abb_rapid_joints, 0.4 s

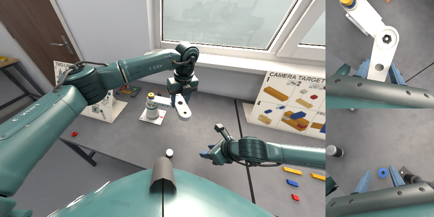R joints 61 72 -100 135 -146 49 43, 340 -199 47, 39 28 -88, 61 -79 2, 51. L joints 87 -2 -82 68 -96 96 82, 486 -75 207, 1 -1 -100, 23 -97 1, 50. Torso joints 400. Base. Head 0 45. Camera 111 0 550, 71 0 -71, 0 -100 0
T_ROB_R: MoveAbsJ [61.2,71.6,-100.2,135.5,-145.5,49.5,43.5], vmax, fine, tool0;
T_ROB_R: g_MoveTo 50.5;
T_ROB_L: MoveAbsJ [87.3,-2.0,-81.9,67.8,-96.1,95.9,82.3], vmax, fine, tool0;
T_ROB_L: g_MoveTo 49.5;
Set_torso [399.6];
Set_base [0.0,0.0,0.0];
Set_head [0.1,45.1];

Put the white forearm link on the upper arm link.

T_ROB_L: MoveAbsJ [86.6,-2.0,-82.4,67.7,-96.6,95.2,82.2], vmax, fine, tool0;
T_ROB_L: g_MoveTo 38.8;
Set_base [-0.1,0.1,0.0];
